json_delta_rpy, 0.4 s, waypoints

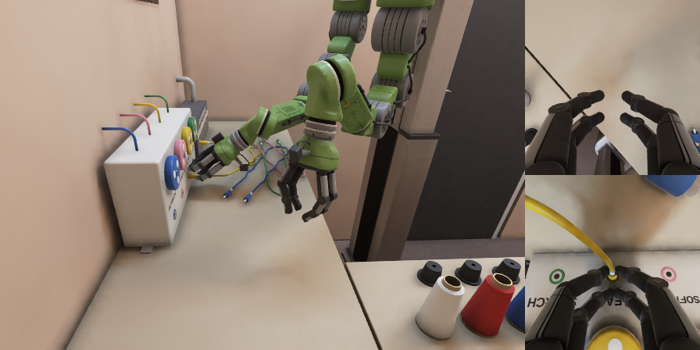R 639 226 68, 80 -1 -59, 1 100 0, 4, tips 18 -10 146, 18 10 146, -18 7 146, -18 -4 146. L 381 544 137, 16 20 -97, 73 -68 -1, 24, tips 18 20 146, 18 -20 147, -18 -20 147, -18 20 146. Base. Camera 506 1031 474, -8 -88 -47, -100 7 2

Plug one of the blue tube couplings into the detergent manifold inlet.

{"right": {"position": {"x": 0.9, "y": -0.3, "z": -0.1}, "rotation": {"roll": -0.1, "pitch": 0.0, "yaw": 0.0}, "grip": 0.08, "thumb": {"thumb_x": 0.1, "thumb_y": -6.4, "thumb_z": -0.6}, "index": {"index_x": 0.0, "index_y": 5.4, "index_z": -0.5}, "middle": {"middle_x": 0.0, "middle_y": 7.8, "middle_z": -0.7}, "ring": {"ring_x": 0.0, "ring_y": -10.4, "ring_z": -0.6}}, "left": {"position": {"x": -0.1, "y": -0.1, "z": 0.0}, "thumb": {"thumb_x": 0.0, "thumb_y": -0.1, "thumb_z": 0.3}, "index": {"index_x": 0.0, "index_y": -0.3, "index_z": 0.1}, "middle": {"middle_x": 0.0, "middle_y": -0.3, "middle_z": 0.1}, "ring": {"ring_x": 0.0, "ring_y": 0.5, "ring_z": 0.3}}, "base": {"forward": -0.4, "left": -0.1, "turn_left": 0.0}}
